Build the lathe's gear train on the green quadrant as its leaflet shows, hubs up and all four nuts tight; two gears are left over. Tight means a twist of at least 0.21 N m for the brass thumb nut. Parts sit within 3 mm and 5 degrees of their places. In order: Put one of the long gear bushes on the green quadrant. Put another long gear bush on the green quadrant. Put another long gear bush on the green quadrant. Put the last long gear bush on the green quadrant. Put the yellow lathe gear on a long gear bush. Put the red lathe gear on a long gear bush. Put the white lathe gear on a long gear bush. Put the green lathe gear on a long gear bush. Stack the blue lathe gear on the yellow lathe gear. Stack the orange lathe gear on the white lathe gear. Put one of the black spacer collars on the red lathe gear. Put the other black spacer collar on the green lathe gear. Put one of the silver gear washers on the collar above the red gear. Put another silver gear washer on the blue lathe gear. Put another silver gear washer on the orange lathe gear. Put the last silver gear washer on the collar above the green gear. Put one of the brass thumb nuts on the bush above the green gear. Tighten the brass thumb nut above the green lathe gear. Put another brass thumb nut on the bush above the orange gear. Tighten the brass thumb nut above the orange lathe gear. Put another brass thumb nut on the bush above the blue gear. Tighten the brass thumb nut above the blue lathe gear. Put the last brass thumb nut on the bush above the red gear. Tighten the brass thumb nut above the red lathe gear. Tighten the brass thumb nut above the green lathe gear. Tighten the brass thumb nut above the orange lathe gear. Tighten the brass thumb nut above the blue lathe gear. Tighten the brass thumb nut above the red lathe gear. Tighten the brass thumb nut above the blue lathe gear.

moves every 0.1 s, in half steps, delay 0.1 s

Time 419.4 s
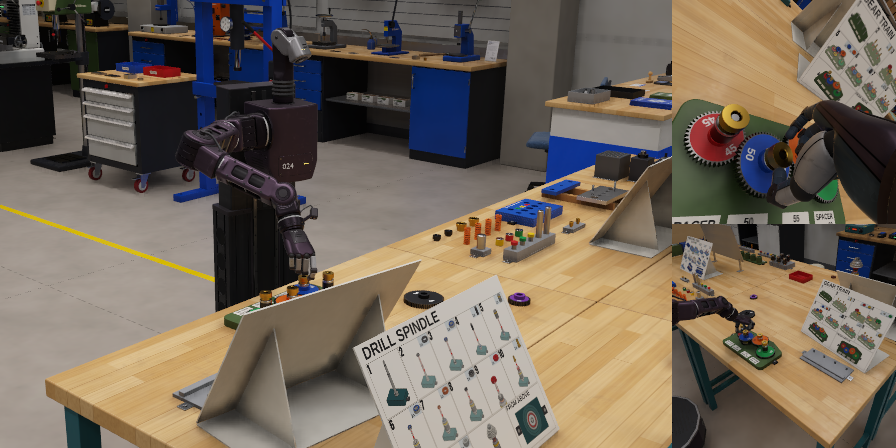C516 R482672740500600500545500411023t510515591i514564592m505537557r492535550l482533546e412606785

R498456510t502485512r500500502
R493436520i500508507r500500502l500500501
R488422531m500500501l501500501
R484414541t500499501m500500501r500500502l501500501
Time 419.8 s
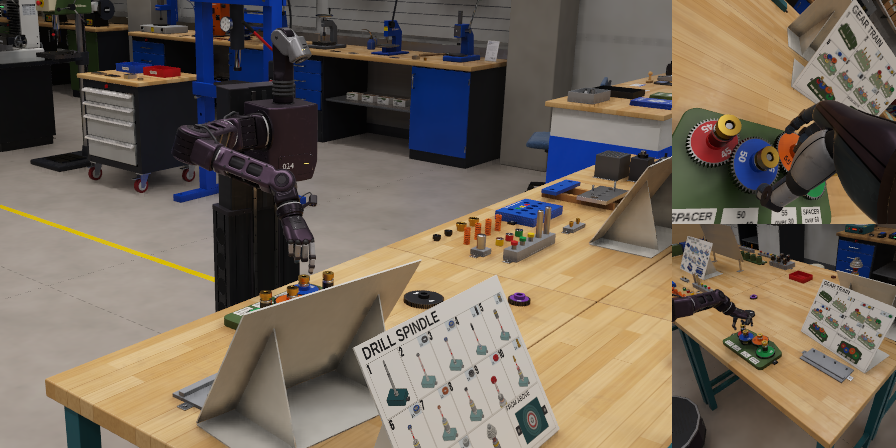C516 R481663743500600499545499411047t513499603i512581604m505537561r492534554l482533548e410602786

R480412547t500499501l500500501
R479410551l500500501
R479416551e463468520
R482424545
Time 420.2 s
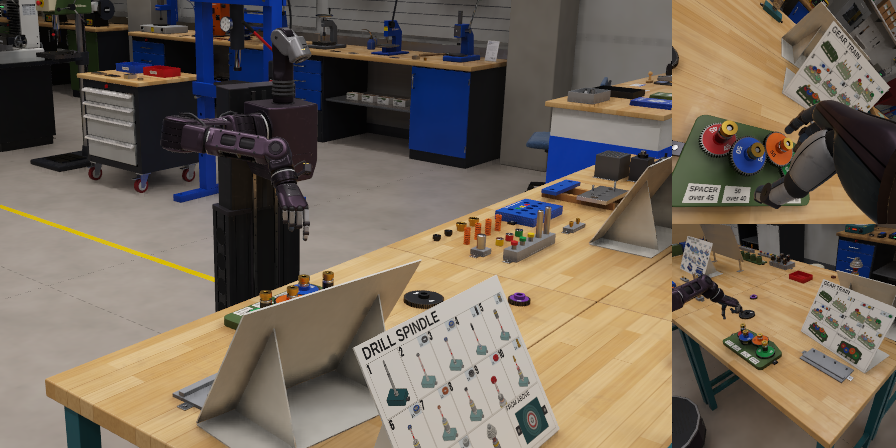C516 R477645752501600499545499411048t513498604i513581605m505537562r492534555l482533550e401596790

R486438535
R491454528
R495472518
hold
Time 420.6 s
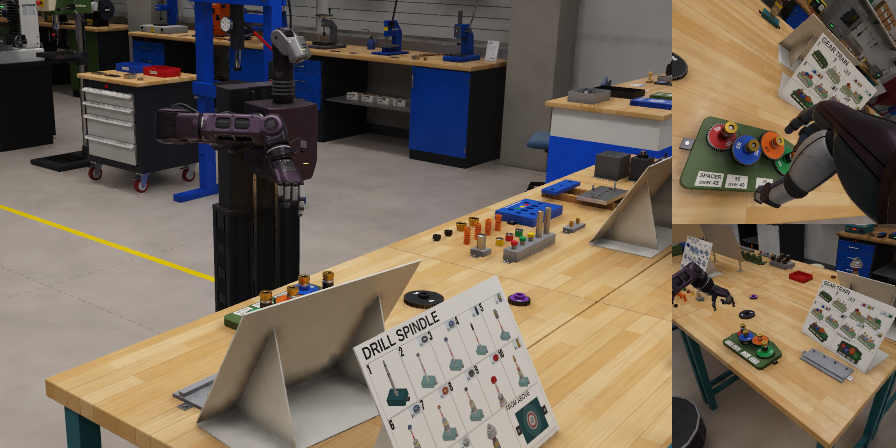C516 R474633759500600499545499411048t513498604i513581605m505537562r492534555l482533550e397592793

hold
hold
hold
hold
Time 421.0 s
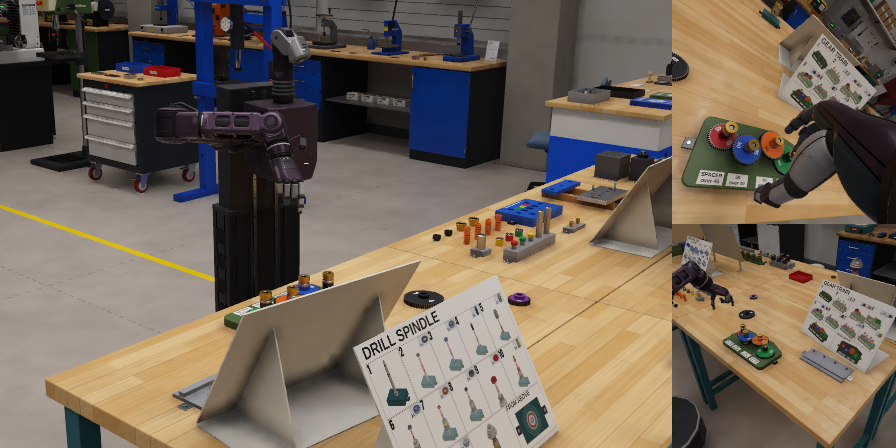C516 R474633759500600500545500411048t513498604i513581605m505537562r492534555l482533550e397591793

hold
hold
hold
hold
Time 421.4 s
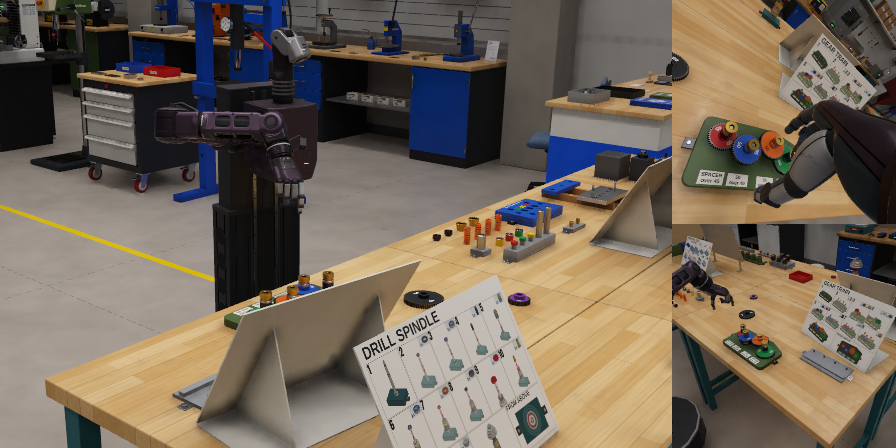C516 R474633759500600500545500411048t513498604i513581605m505537562r492534555l482533550e397591793

hold
hold
hold
hold
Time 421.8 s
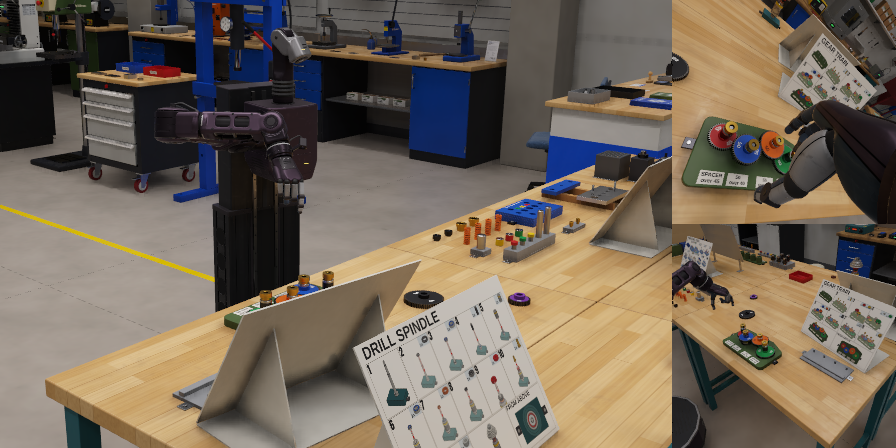C516 R474633759500600500545500411048t513498604i513581605m505537562r492534555l482533550e397591793

done
